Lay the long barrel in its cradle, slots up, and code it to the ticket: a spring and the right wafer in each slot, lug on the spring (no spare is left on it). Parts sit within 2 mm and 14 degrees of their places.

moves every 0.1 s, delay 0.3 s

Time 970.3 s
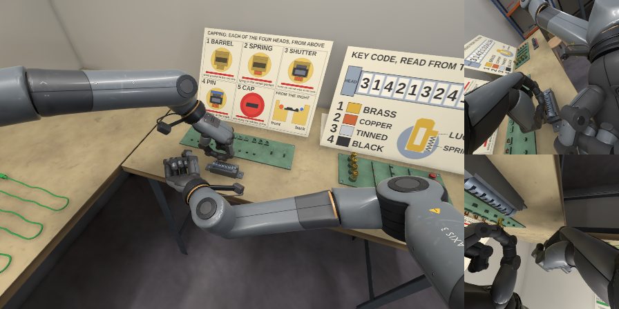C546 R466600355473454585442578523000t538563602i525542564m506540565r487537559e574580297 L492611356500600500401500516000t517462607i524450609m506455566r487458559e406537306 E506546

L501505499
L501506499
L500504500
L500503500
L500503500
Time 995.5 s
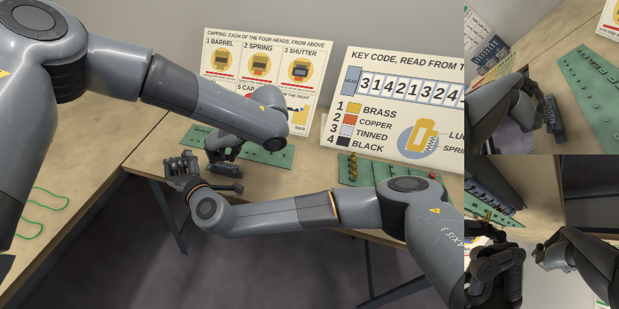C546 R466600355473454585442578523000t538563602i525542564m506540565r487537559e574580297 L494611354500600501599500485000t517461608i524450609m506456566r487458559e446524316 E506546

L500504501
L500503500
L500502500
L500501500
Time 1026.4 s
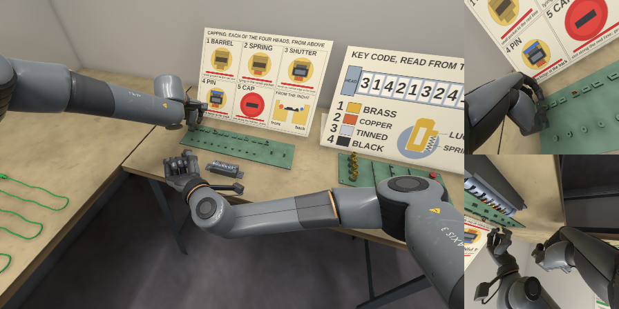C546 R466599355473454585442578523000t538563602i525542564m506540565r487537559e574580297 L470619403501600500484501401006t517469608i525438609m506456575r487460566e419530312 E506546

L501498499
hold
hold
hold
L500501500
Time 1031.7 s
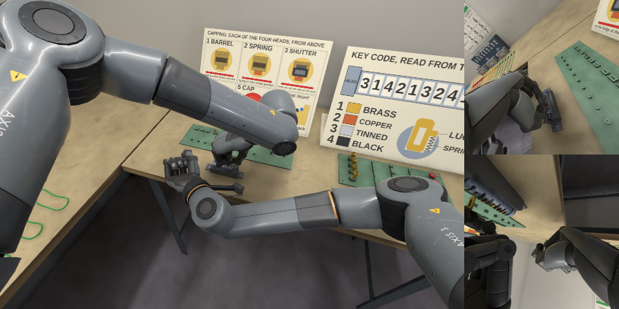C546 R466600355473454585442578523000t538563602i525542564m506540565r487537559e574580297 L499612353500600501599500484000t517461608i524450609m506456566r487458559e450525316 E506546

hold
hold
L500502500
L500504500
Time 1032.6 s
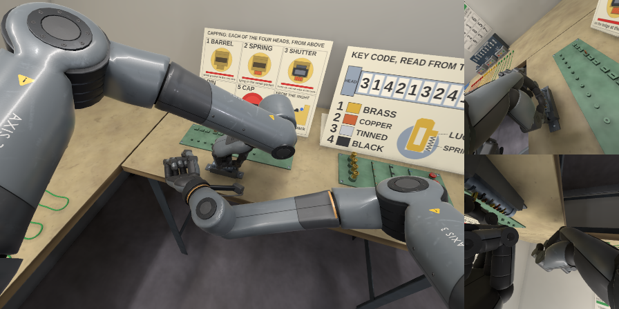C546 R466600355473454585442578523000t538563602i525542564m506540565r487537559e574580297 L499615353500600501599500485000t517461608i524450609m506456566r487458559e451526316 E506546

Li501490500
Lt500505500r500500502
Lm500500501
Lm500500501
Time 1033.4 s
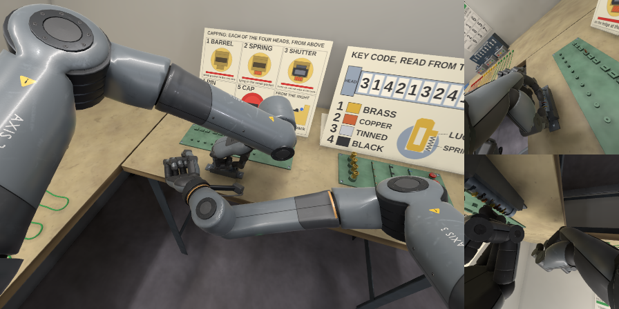C546 R466600355473454585442578523000t538563602i525542564m506540565r487537559e574580297 L499615353500600501599500484006t517469607i525438609m506456575r487460566e451526316 E506546

L506495515500520500500e500496499
L507498519500524500500e499496499
L508500521500525500500e497497499
L507501521500526500500e495499500
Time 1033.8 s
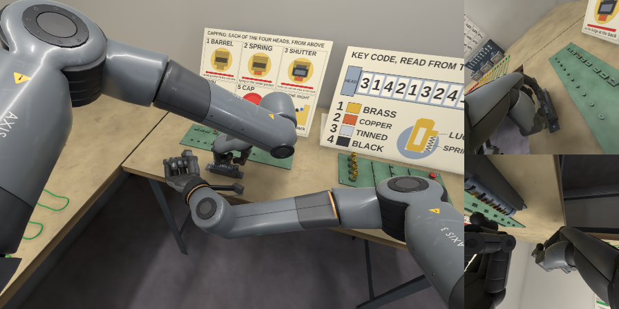C546 R466600355473454585442578523000t538563602i525542564m506540565r487537559e574580297 L500613355500600501596500473006t517469607i525438609m506456575r487460566e450525316 E506546

L508501520501527500500e492499500
L508501520501526499500e491499500
L508501520500526499500e491500500
L507502521500526500500e490501500
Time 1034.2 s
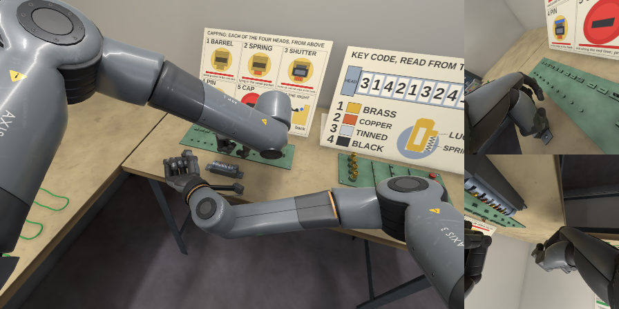C546 R466600355473454585441578523000t538563602i525542564m506540565r487537559e574580297 L503613364499600500579501439006t517469607i525438609m506456575r487460566e449524316 E506546

L507501521500526500500e489502500
L508501520500526499500e489502500
L507501520501526499500e489503500
L507501521501526499500e489506501
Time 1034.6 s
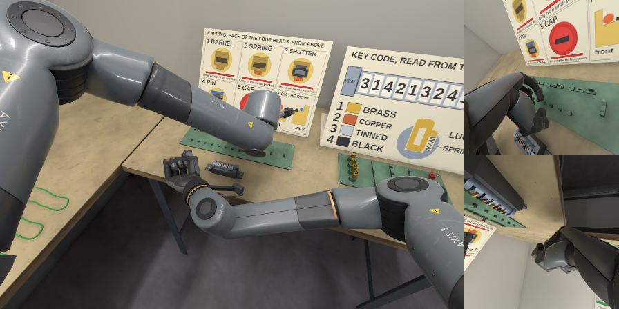C546 R466600355473454585442578523000t538563602i525542564m506540565r487537559e574580297 L507614373499600500549501413006t517469607i525438609m506456575r487460566e446524316 E506546

L508502520500526499500e491506501
L507505519500525499500e494508502
L506510517500522499500e497511503
L504512511500514499500
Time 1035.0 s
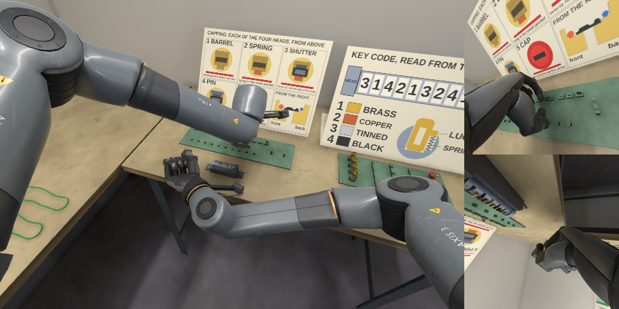C546 R466599355473454585442578523000t538563602i525542564m506540565r487537559e574580297 L511614382500600501512501401006t517469607i525438609m506456575r487460566e442526316 E506546

L502511505500506499500
L500507501
L500503500
hold
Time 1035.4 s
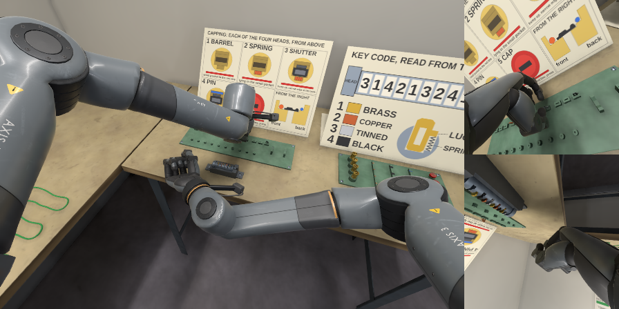C546 R466600355473454585442578523000t538563602i525542564m506540565r487537559e574580297 L513618388500600500485500401006t517469607i525438609m506456575r487460566e441529317 E506546

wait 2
Lt500495500i499505500
hold
Li499505500
Lt500497500i499505500
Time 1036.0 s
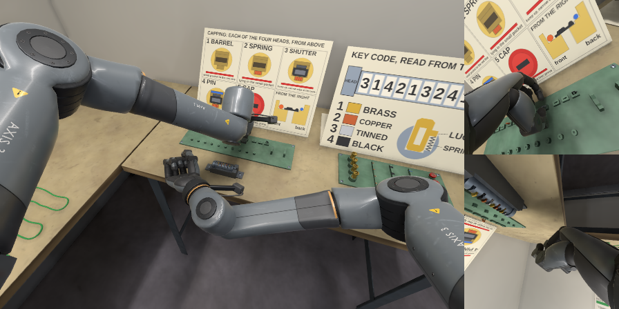C546 R466600355473454585442578523000t538563602i525542564m506540565r487537559e574580297 L513619388500600500485500401006t517469607i525438609m506456575r487460566e441531317 E506546

Li499505500
Lt500497500i499505500
Lt500496500
Lt500496500i500502500
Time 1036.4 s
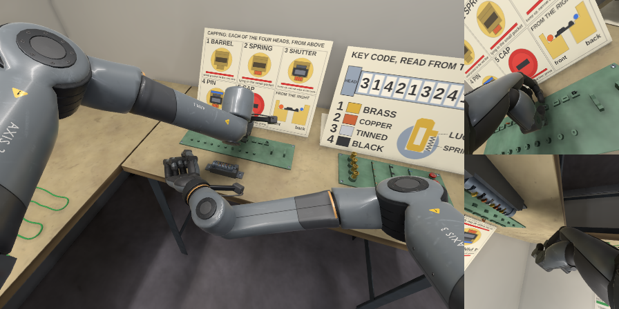C546 R466600355473454585442578523000t538563602i525542564m506540565r487537559e574580297 L513619388500600500485500401000t517464607i525444609m506456575r487460566e441531317 E506546

Lt500496500
Lt501499499i500503498
Lt501498498i500505497m500500497r500500498
Lr500500497
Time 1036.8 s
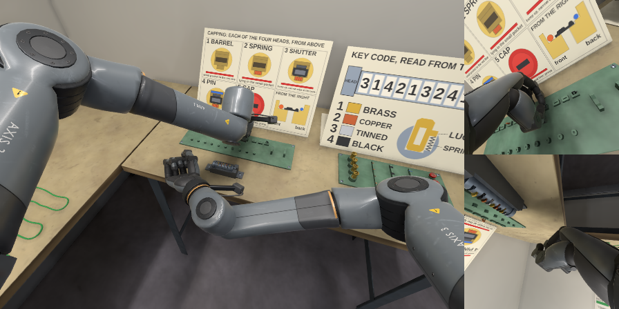C546 R466600355473454585442578523000t538563602i525542564m506540565r487537559e574580297 L513619388500600500485500401000t517461608i524449609m506456575r487460566e441531317 E506546

L500498500m500500497
L500494500m500500497r500500497
L500489500m500500497r500500497
L500484499500501500500m500500497
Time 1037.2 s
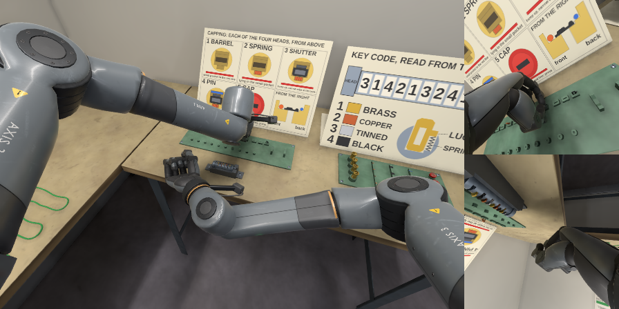C546 R466600355473454585442578523000t538563602i525542564m506540565r487537559e574580297 L513619388500600500485500401000t517461608i524449609m506456572r487459565e441531317 E506546

L499481494500508500500m500500497r500499498
L496480486500517500500m500500497r500499498
L493484480500525500500e475483490
L492492477500529500500e476485489
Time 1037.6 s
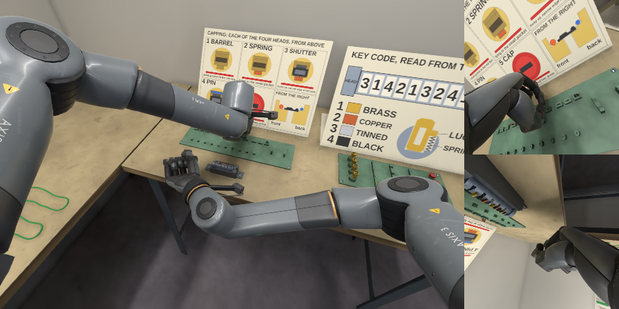C546 R466600355473454585442578523000t538563602i525542564m506540565r487537559e574580297 L513615388501600500484501401000t517461608i524450609m506456569r487459561e440529317 E506546

L491499476500531500500
L492501476499532500500
L492500476499531500500
L493500478500529500500
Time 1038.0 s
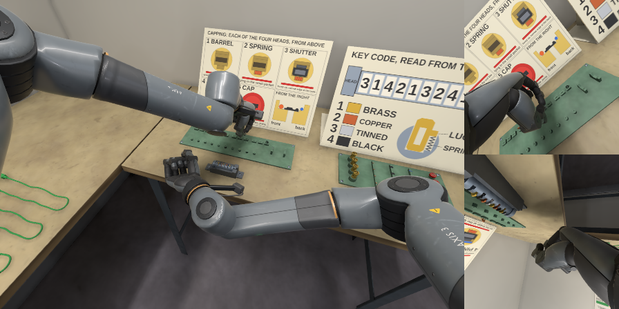C546 R466599355473454584442578523000t538563602i525542564m506540565r487537559e574580297 L511608380500600501452501412000t517461608i524450609m506456566r487458559e430522313 E506546

L494500478500528501500e481510497
L493501477499529501500
L491501476499531500500
L492500475499532500500
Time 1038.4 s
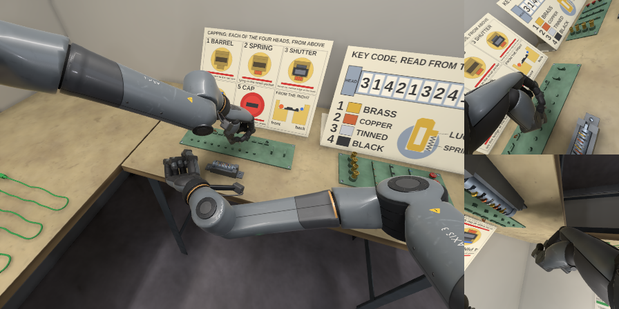C546 R466599355473454584442578523000t538563602i525542564m506540565r487537559e574580297 L507608371500600501418501442000t517461608i524450609m506456566r487458559e423517309 E506546

L493501475499531500500
L494504479499527500500e494517501
L495506484499521500500
L497505491499512501500
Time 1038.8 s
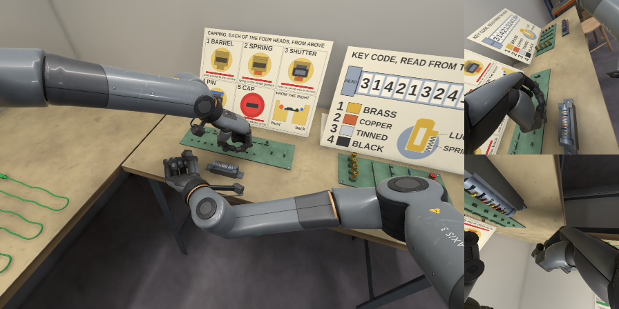C546 R466600355473454585442578523000t538563602i525542564m506540565r487537559e574580297 L504609360500600502401500484000t517461608i524450609m506456566r487458559e413529308 E506546

L499503497
hold
hold
hold
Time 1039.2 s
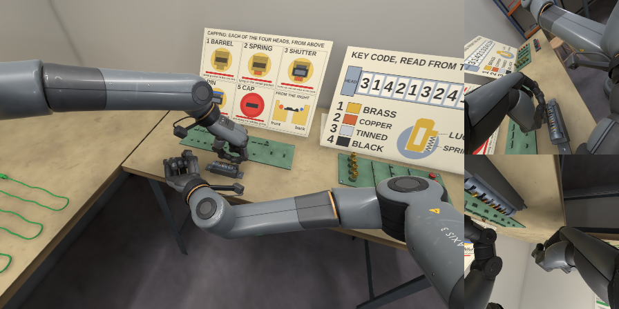C546 R466600355473454585442578523000t538563602i525542564m506540565r487537559e574580297 L501610353500600501401500515000t517461608i524450609m506456566r487458559e411534309 E506546

L500503499
L500505499
L500505500
L500503500
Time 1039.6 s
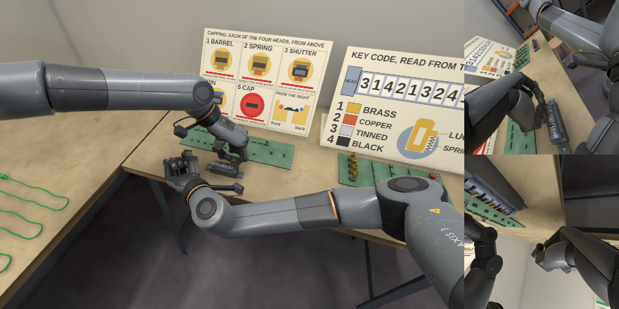C546 R466600355473454585442578523000t538563602i525542564m506540565r487537559e574580297 L501611353500600501401500515000t517461608i524450609m506456566r487458559e411534309 E506546

L500503500
L500503500
hold
hold
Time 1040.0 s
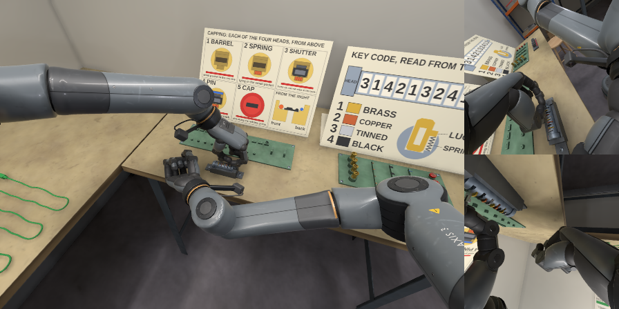C546 R466600355473454585442578523000t538563602i525542564m506540565r487537559e574580297 L501613353500600501401500515000t517461608i524450609m506456566r487458559e411535309 E506546

hold
L501502499
L501504500
L500504500
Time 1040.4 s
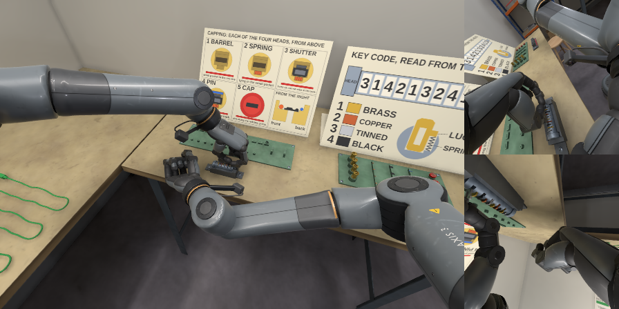C546 R466600355473454585442578523000t538563602i525542564m506540565r487537559e574580297 L501613353500600501401500515000t517461608i524450609m506456566r487458559e411536309 E506546

L500503500t501497499i500503499
Lt500499500i500501500
Lt500501500i500499500
L500500500t500506500i501492499m500500504r500501503
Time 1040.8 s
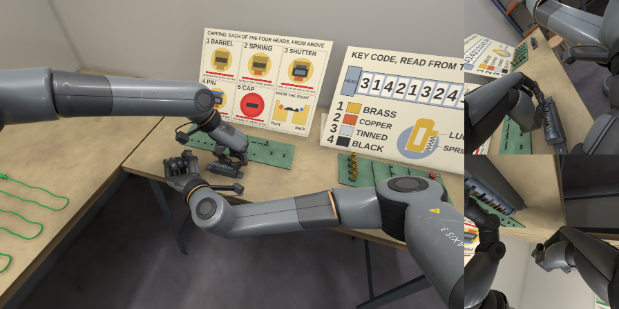C546 R466600355473454585442578523000t538563602i525542564m506540565r487537559e574580297 L501615353500600501401500515000t517461608i524450609m506456566r487458559e411536310 E506546

Lt500509501i501489500m500500506r500501505
Lt501506500i501491500m500500506r500501505
Lm500500505r500500504
Lr500500503
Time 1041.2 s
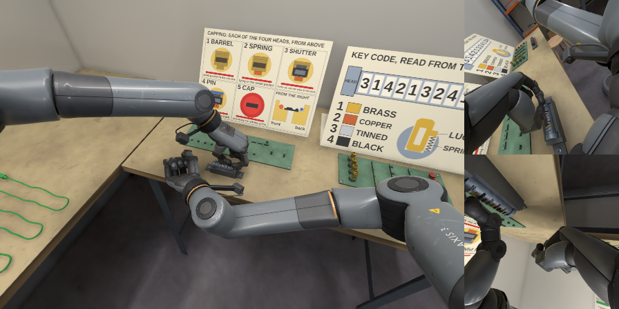C546 R466600355473454585442578523000t538563602i525542564m506540565r487537559e574580297 L501615353500600501401500515000t517465608i525445609m506456568r487459561e412537310 E506546

hold
L500496500
L500490500
L501481502
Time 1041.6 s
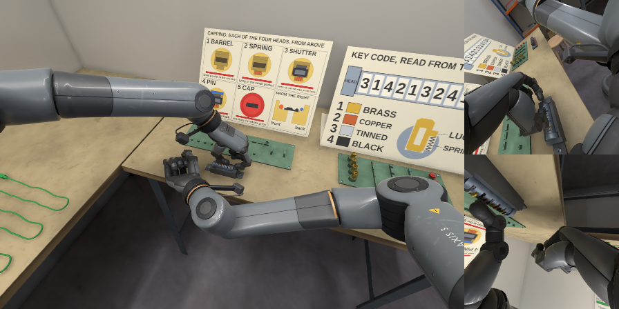C546 R466600355473454585442578523000t538563602i525542564m506540565r487537559e574580297 L501615353500600501401500515005t517469608i525439609m506456574r487460566e412537310 E506546

L502473507
L504467516e507488501
L506465524
L507469525
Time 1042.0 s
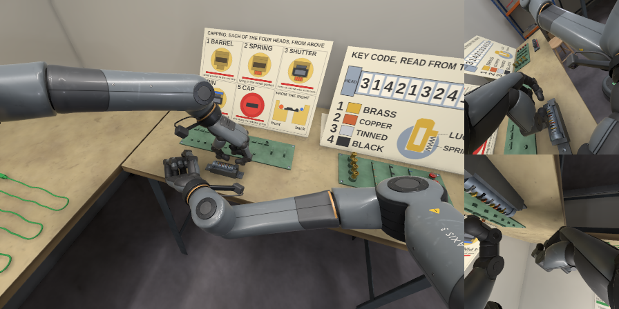C546 R466600355473454585442578523000t538563602i525542564m506540565r487537559e574580297 L502609354500600501401500515006t517469608i525438609m506456574r487460567e411535309 E506546

L506476521
L503486512
L501495504
hold
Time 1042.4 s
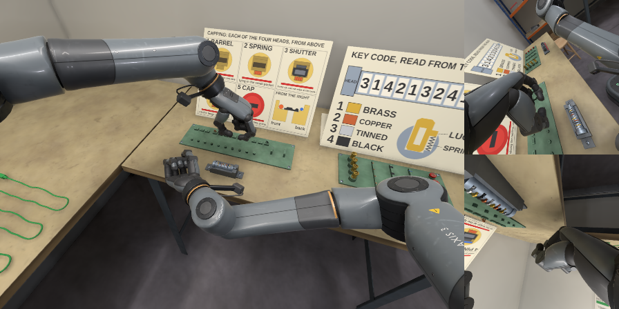C546 R466600355473454585441578523000t538563602i525542564m506540565r487537559e574580297 L504595363500600501401500515006t517469608i525438609m506456574r487460567e416532311 E506546

hold
R498494494
R496486487
R494480482
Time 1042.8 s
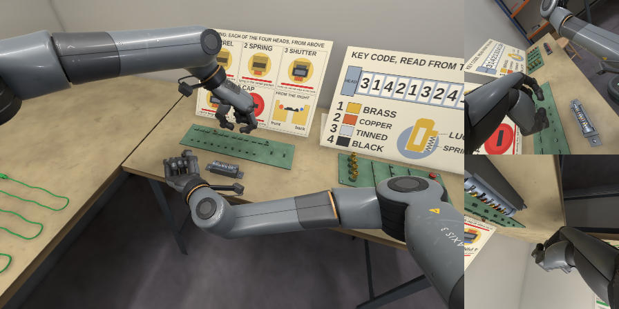C546 R466600355473454585442578523000t538563602i525542564m506540565r487537559e574580297 L505593366500600501401500516006t517469608i525438609m506456574r487460567e418532312 E506546

R493477479
R493479479
R495483483
R497490490
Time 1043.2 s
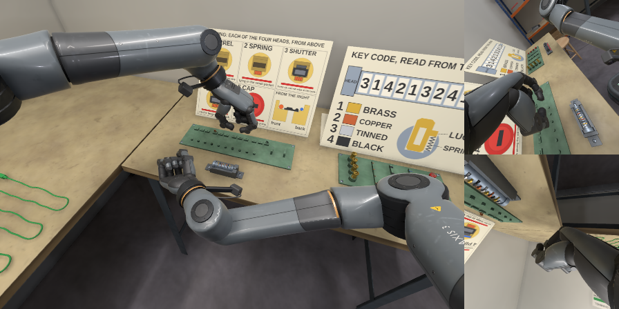C546 R464593349473454585442578523000t538563602i525542564m506540565r487537559e574579298 L505593366500600501401500515006t517469608i525438609m506456574r487460567e418531312 E506546

R499496497
hold
hold
hold
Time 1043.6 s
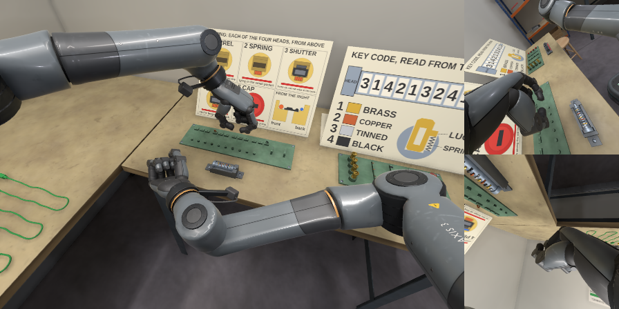C546 R462587343473454585442578523000t538563602i525542564m506540565r487537559e573578299 L505593366500600501401500515006t517469608i525438609m506456574r487460567e418531312 E506546

hold
hold
hold
hold
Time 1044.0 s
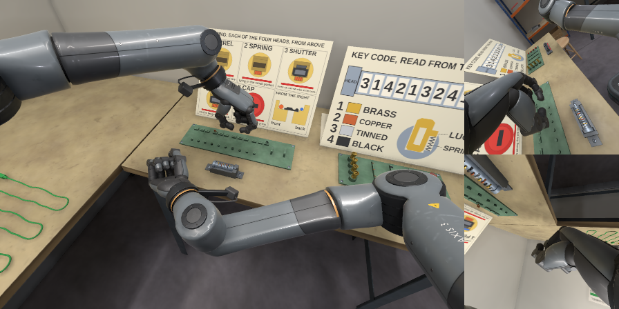C546 R462587343473454585442578523000t538563602i525542564m506540565r487537559e573578299 L505593366500600501401500515006t517469608i525438609m506456574r487460567e418531312 E506546

hold
hold
hold
hold
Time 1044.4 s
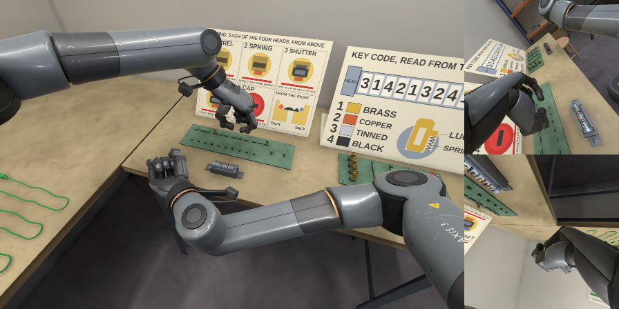C546 R462587343473454585442578523000t538563602i525542564m506540565r487537559e573578299 L505593366500600501401500515006t517469608i525438609m506456574r487460567e418531312 E506546

done
